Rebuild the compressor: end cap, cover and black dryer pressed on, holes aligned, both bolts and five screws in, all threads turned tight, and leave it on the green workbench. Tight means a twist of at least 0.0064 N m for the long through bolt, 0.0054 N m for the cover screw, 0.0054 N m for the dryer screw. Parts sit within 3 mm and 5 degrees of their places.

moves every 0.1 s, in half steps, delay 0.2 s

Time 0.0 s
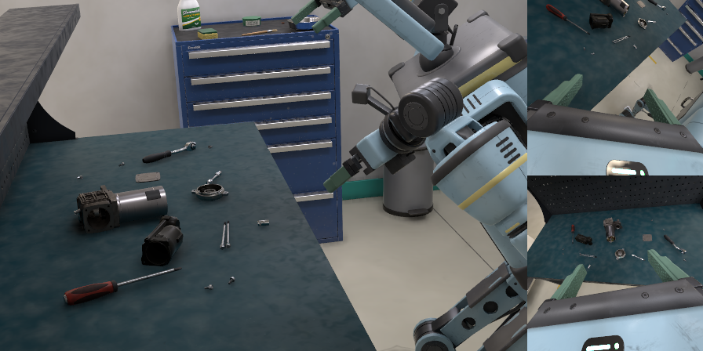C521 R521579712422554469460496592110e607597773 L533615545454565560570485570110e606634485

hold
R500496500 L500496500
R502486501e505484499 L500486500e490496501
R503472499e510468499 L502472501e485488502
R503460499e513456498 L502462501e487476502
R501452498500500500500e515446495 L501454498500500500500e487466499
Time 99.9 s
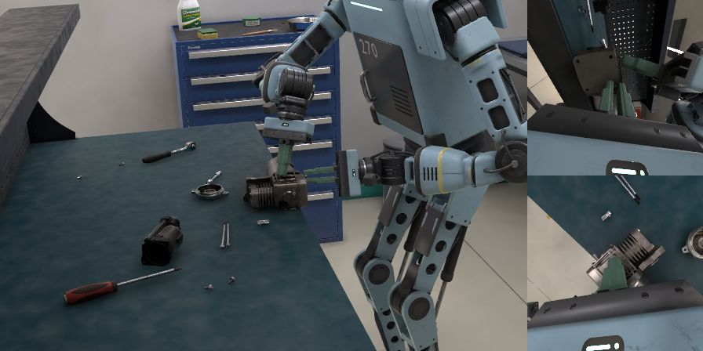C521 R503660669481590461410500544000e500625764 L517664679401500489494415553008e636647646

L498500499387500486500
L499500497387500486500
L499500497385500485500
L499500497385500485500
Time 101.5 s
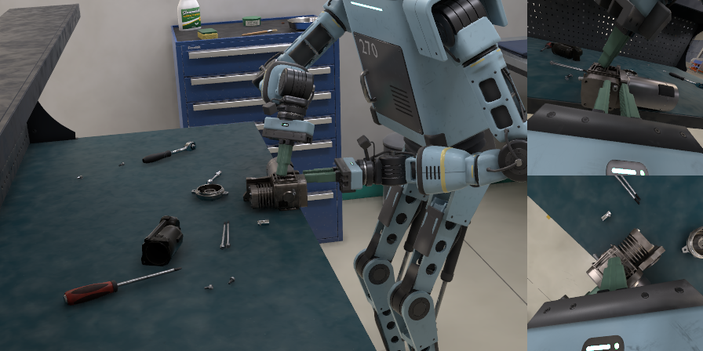C521 R503660669481590461410500544000e500625764 L517664679401499489489491599017e638648649

L497502498616500513500
L497502501615502515500
L498500499613502514500
L498502499613502514500e490500485
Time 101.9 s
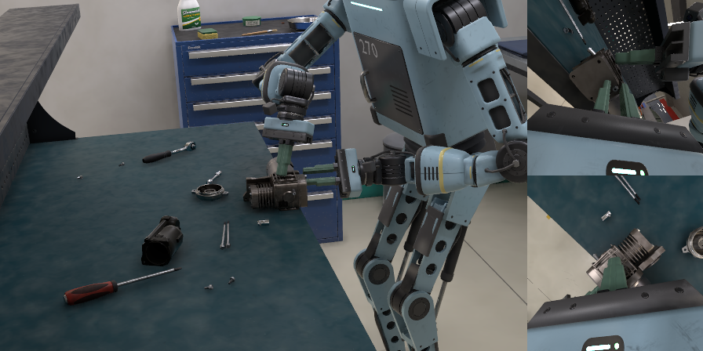C521 R503660669481590461410500544000e500625764 L517664678401499489495412548018e636647645

L497502501615500515500
L498502499615500515500
L497500498615502515500
L498500499613502514500
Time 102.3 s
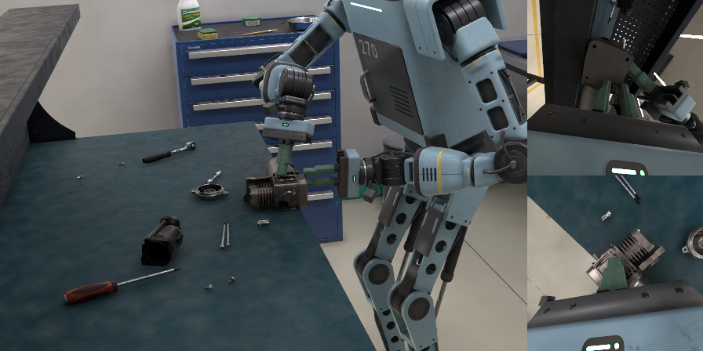C521 R503660669481590461410500544000e500625764 L517664678401499489505407464017e634647643

L497500501613500514500
L497500501615500515500
L497500501615502515500
L497500498615502515500
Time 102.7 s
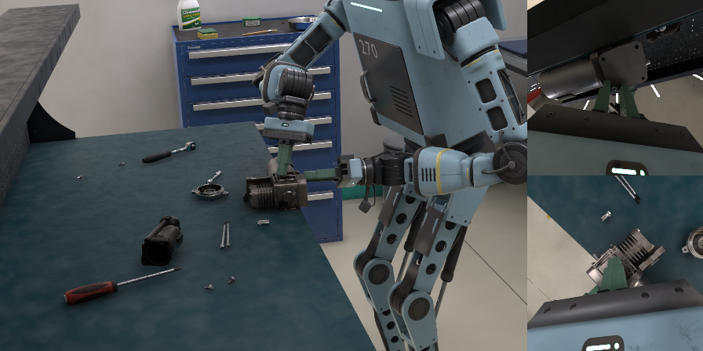C521 R503660669481590461410500544000e500625764 L517664678401499489510468406017e634647642

L497502498616500513500
L497504498587500510500e493498491
L497502501541502506500
L497500501511502502500
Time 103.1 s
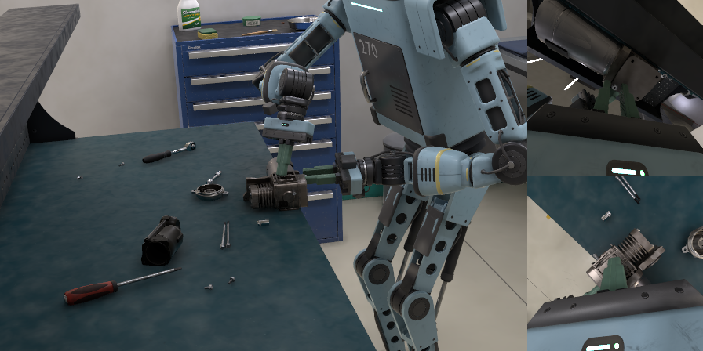C521 R503660669481590461410500544000e500625764 L517664678401500489510545411018e633647641

hold
L497502498
L497502498474500496482
L497502498427500489500
